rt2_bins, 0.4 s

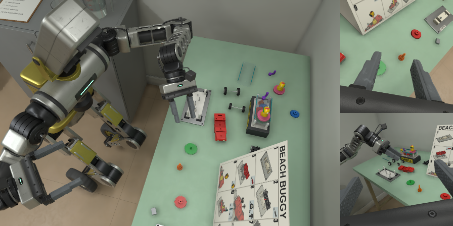R 307 -276 311, 49 87 -7, 87 -48 4, 110. L 478 52 187, 54 -53 -65, -63 -77 10, 46. Base. Camera 659 -368 961, -26 45 -85, 88 48 -1

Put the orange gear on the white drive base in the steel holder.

0 128 128 128 128 128 128 0 146 79 91 169 161 147 149 128 128 128
